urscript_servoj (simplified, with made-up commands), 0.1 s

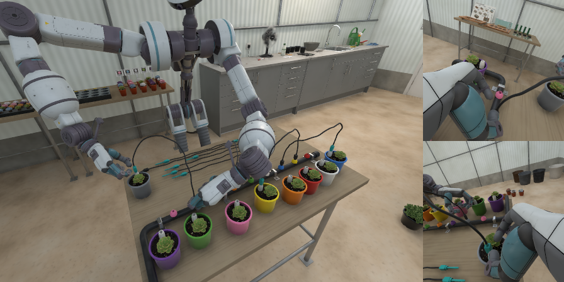R joints 16 108 -51 118 61 23 72, 454 -457 120, 12 70 -70, 99 -17 -1, 10, tips 24 37 133, 26 80 135, 9 54 92. L joints 68 1 -49 61 84 -71 -8, 688 -269 90, -61 -34 -72, -52 85 3, 14, tips 24 -34 133, 26 -83 135, 8 -54 93. Torso joints 506. Base. Camera 1145 -427 637, -75 37 -54, 46 89 -3
right: servoj([0.2786, 1.8822, -0.8944, 2.0574, 1.0644, 0.3943, 1.2652])
right: rq_move(234)
right: set_thumb([0.024, 0.037, 0.133])
right: set_index([0.026, 0.080, 0.135])
right: set_middle([0.009, 0.054, 0.092])
left: servoj([1.1954, 0.0096, -0.8511, 1.0579, 1.4596, -1.2430, -0.1321])
left: rq_move(225)
left: set_thumb([0.024, -0.034, 0.133])
left: set_index([0.026, -0.083, 0.135])
left: set_middle([0.008, -0.054, 0.093])
set_torso([0.506])
set_base([0.000, 0.000, 0.0000])

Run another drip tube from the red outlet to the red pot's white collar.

right: servoj([0.3303, 1.9462, -0.9238, 2.0966, 1.1022, 0.3259, 1.1840])
right: rq_move(244)
right: set_thumb([0.025, 0.042, 0.131])
right: set_index([0.027, 0.075, 0.133])
right: set_middle([0.009, 0.054, 0.090])
left: servoj([1.2278, 0.0601, -0.9092, 1.1809, 1.3324, -1.2286, 0.0193])
left: rq_move(224)
left: set_middle([0.008, -0.055, 0.093])
set_base([0.000, 0.000, -0.0001])
